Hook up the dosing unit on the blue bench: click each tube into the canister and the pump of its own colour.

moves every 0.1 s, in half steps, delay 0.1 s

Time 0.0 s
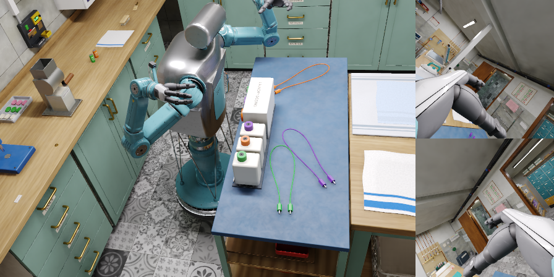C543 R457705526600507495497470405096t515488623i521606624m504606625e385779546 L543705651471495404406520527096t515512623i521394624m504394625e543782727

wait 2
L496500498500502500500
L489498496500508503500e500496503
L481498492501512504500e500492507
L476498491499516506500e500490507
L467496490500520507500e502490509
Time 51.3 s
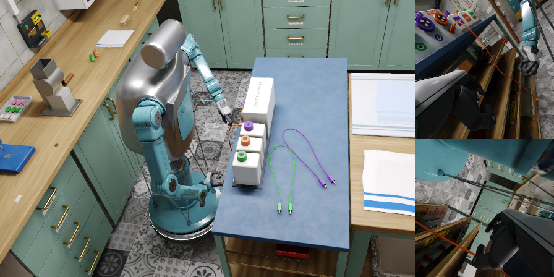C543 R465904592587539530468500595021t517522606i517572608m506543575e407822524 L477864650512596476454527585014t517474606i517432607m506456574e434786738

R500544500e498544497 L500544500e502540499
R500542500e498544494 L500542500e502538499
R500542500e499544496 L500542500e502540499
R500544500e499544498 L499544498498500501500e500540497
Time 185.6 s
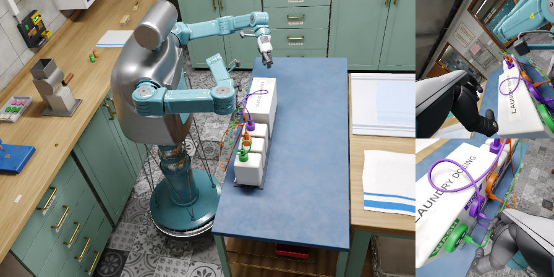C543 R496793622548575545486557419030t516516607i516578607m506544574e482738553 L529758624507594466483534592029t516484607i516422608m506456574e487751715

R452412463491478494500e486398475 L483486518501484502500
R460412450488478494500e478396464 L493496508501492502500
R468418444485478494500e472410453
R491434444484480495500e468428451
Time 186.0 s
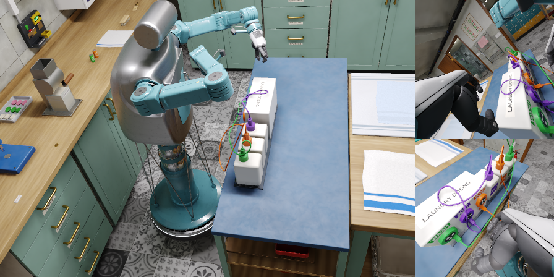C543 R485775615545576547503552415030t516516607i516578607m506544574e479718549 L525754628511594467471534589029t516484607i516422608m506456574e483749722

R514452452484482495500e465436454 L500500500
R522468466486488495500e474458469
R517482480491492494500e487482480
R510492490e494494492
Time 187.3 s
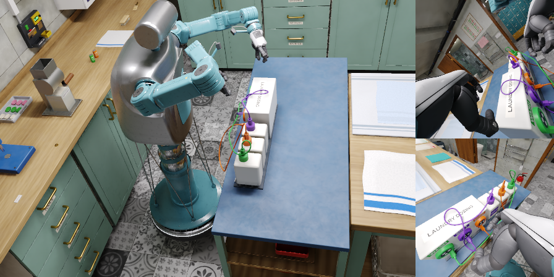C543 R486764604542580543518539410030t516516607i516578607m506544574e472704539 L525754628510594467471534589029t516484607i516422608m506456574e484749722

hold
hold
hold
hold
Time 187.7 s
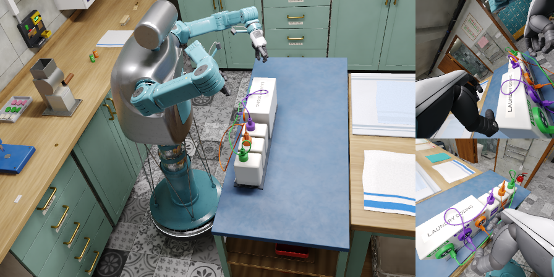C543 R486764604542580543518539410030t516516607i516578607m506544574e472704539 L525754628510594467471534589029t516484607i516422608m506456574e484749722

done
